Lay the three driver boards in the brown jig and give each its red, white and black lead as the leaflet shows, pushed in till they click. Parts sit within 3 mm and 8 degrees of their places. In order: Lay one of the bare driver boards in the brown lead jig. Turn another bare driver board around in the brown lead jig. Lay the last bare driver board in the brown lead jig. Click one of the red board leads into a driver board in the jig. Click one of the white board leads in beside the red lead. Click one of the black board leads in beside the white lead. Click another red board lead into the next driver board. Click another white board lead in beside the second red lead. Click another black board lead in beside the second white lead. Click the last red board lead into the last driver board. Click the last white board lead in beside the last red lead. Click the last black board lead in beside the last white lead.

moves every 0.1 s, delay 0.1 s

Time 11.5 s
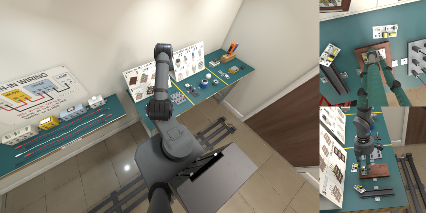C558 R504712402498600501548500588038e504583382

hold
R500502500
R500499500
R500496500
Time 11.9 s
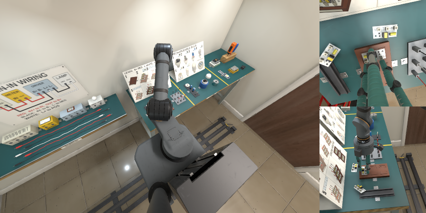C558 R504712401499600501548500588038e504583381

R500493500
R500494500
hold
hold
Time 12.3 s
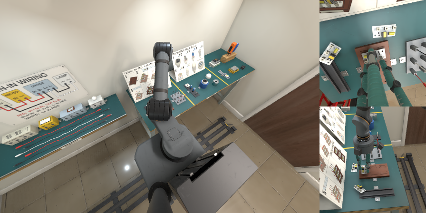C558 R504710401499600501548499588038e503581380

hold
hold
R499503500496500500500
R499505501493500499500
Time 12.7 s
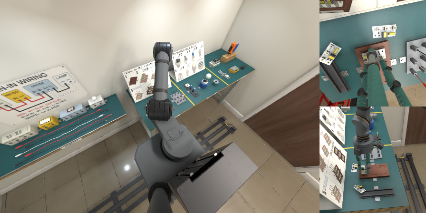C558 R504710401499600500548500588038e503581380

R500505502495500499500
R501504500
R500503499
R500504499
